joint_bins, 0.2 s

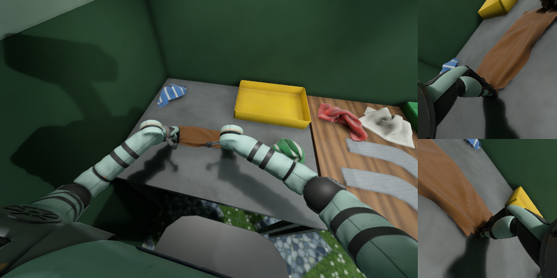R joints 54 9 -59 75 38 -85 87, 520 58 795, 0 0 -100, 99 14 0, 0, tips 12 35 105, 18 41 105, 3 38 105. L joints 15 41 -19 106 47 -76 49, 480 283 793, 0 0 -100, -100 7 0, 0, tips 11 -41 104, 18 -38 104, 3 -38 105. Torso joints 264. Base. Head 14 49. Camera 122 21 1381, 56 16 -81, 25 -97 -2

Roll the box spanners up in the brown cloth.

127 129 130 134 130 121 130 0 128 128 128 128 128 128 128 128 128 127 130 129 132 130 125 130 0 128 128 128 128 128 128 128 128 128 128 128 128 128 128 128
